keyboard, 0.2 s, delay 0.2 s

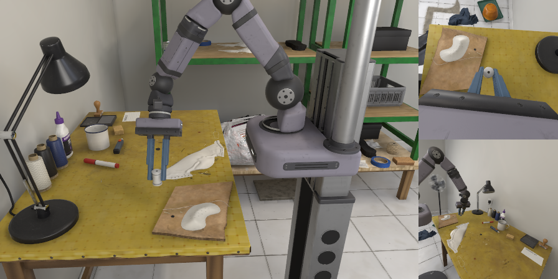R -153 487 805, -4 87 -50, -100 0 8, 27. Camera 563, 0 42 91, 100 0 0

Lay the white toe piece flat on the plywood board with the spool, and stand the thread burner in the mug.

> d29 f11 s11 q6 x6
